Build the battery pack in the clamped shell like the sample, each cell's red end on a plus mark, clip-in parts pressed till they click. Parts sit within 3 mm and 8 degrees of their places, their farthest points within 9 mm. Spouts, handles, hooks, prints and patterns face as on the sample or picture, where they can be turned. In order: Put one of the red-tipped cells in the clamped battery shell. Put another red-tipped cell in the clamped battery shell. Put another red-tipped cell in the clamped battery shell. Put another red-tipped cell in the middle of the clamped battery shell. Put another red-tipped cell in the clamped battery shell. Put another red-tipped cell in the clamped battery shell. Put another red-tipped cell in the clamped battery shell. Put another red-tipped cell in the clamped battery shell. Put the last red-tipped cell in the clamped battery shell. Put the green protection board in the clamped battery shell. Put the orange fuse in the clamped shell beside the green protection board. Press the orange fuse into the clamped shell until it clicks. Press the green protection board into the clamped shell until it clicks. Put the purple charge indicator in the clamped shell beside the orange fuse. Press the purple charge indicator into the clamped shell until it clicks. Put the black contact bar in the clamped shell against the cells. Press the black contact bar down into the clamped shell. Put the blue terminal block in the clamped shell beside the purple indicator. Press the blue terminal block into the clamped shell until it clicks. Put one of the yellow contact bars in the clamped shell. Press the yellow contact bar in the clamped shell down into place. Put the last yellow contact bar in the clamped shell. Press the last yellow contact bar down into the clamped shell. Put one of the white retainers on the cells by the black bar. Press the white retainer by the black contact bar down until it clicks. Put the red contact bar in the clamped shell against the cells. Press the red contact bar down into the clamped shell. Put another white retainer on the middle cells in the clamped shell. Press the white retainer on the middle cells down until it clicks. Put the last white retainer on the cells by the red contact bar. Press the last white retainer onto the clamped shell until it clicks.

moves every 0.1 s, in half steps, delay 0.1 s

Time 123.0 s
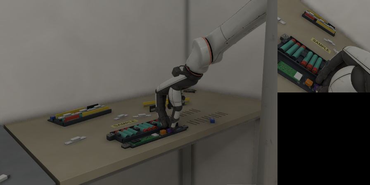C512 R523581486498600501439498579003t521554677i534578678m509580678r486557593l469555585e600473385

R500500500t500505500m500495500
R501510498t500504499i499497499m500499500
R503520497t501514495i498492497m500494497r500501497l501501497
R503526497t503525490i497488495m499490495r500500496l501501496
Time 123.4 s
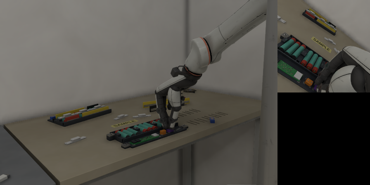C512 R523582486499600501439499579000t521559677i534573678m509574677r486557593l469555585e600472386

R505534496t504534485i496483493m499485493r500500496
R505538496r500500496l501501496
R505544496r500501496
Rr500501496l501501497
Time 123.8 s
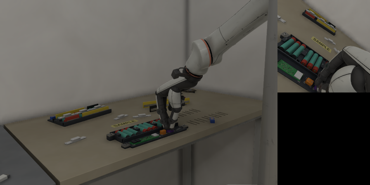C512 R523582486498600502439498579000t522560676i534570677m509570675r486557588l470557579e599472386

R503540495r500501496l500501497
R503522495r500501496l500501497
R501504498r500501496l500501497
R502490499r500501497l500501497
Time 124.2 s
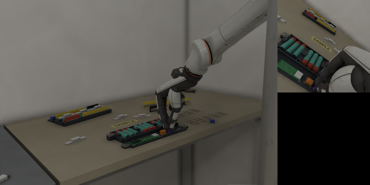C512 R523582486499600501439498579000t522561676i535571677m509571675r486558583l469558575e600472386

R500480500r500501497
R500480500r499502498l500501498
Rt502522491i496491496m499493496r499502500l501500500
Rl501499501
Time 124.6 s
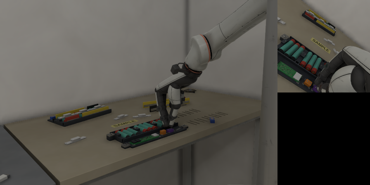C512 R523580486499600501439499579000t522562676i535571678m509571676r486560580l469559572e600473385

Rt502523490i496490495m499492496r500500502l501499502
Rt503527488i496487494m499490495r500500501
Rt503529487i496486494m499489494l501500500
Rr500501497l500501498
Rt503520491i498491496m498493497l500501497
Rt502512495i499495498m498497499r500501497
